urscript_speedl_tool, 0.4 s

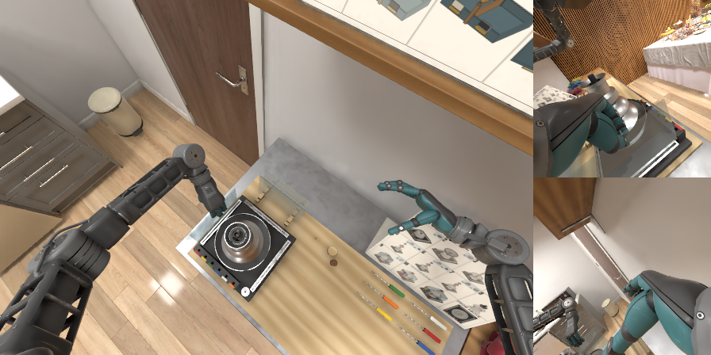R 308 560 141, -94 34 -1, -2 -1 100, 96, tips 15 -12 123, 21 106 124, 4 106 125, -13 107 122. L -187 770 178, -7 98 -20, -64 11 76, 0, tips 15 -39 124, 20 -54 125, 4 -52 126, -13 -49 121. Base. Head 0 68. Camera 984, 0 93 37, 100 0 0

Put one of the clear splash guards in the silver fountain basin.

speedl(in_tool([0.000, 0.000, 0.000, 0.00, 0.00, 0.00]), a=5) # right
rq_move(0) # right
set_thumb([0.000, 0.000, 0.000]) # right
set_index([0.000, 0.000, 0.000]) # right
set_middle([0.000, 0.000, 0.000]) # right
set_ring([0.000, 0.000, 0.000]) # right
speedl(in_tool([0.000, 0.002, 0.007, 0.00, 0.00, 0.00]), a=5) # left
rq_move(255) # left
set_thumb([-0.005, 0.000, 0.000]) # left
set_index([0.000, 0.000, 0.000]) # left
set_middle([0.000, 0.000, 0.000]) # left
set_ring([0.000, 0.000, 0.000]) # left
set_base([0.000, 0.000, 0.000])
set_head([0.00, 0.00])
